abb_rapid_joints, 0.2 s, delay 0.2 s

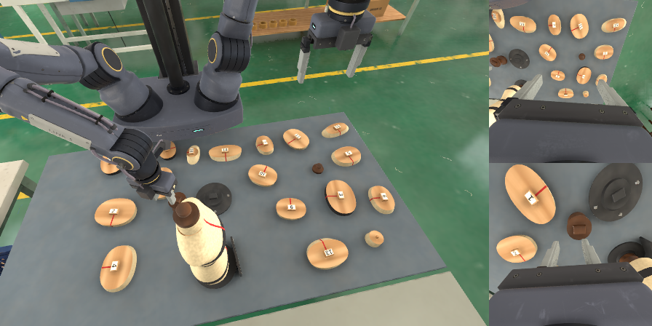R joints 6 53 36 106 -62 57 93, 425 -55 104, 0 -1 -100, 41 91 0, 44. L joints 15 -5 -2 94 -19 85 -16, 330 398 388, 0 0 -100, 0 100 0, 110. Torso joints 588. Base. Camera 761 137 691, -58 9 -81, 17 99 -2
T_ROB_R: MoveAbsJ [5.9,53.1,36.3,106.2,-61.9,56.6,93.4], vmax, fine, tool0;
T_ROB_R: g_MoveTo 44.2;
T_ROB_L: MoveAbsJ [14.9,-5.3,-2.2,94.1,-19.4,85.4,-16.5], vmax, fine, tool0;
T_ROB_L: g_MoveTo 110.0;
Set_torso [587.7];
Set_base [0.0,0.0,0.0];

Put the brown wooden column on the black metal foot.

T_ROB_R: MoveAbsJ [1.6,54.5,35.6,105.9,-61.5,56.1,99.3], vmax, fine, tool0;
Set_base [0.2,0.2,0.0];
